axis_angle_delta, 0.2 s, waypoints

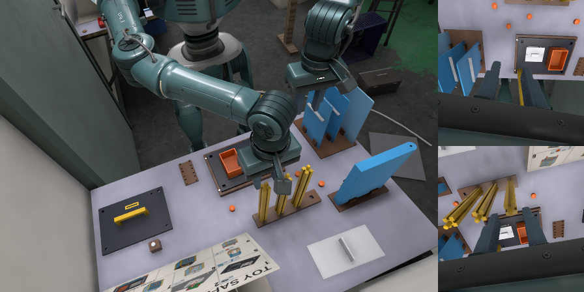R 611 -58 256, 0 0 -100, 0 -100 0, 34. L 495 105 300, 0 0 -100, -19 -98 0, 32. Base. Camera 843 -202 768, -57 13 -81, 35 93 -10

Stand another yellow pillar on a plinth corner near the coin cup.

right position: 0.0 0.0 0.0
left position: 1.8 0.4 0.3; rotation: 0.00 0.01 1.00 9.6
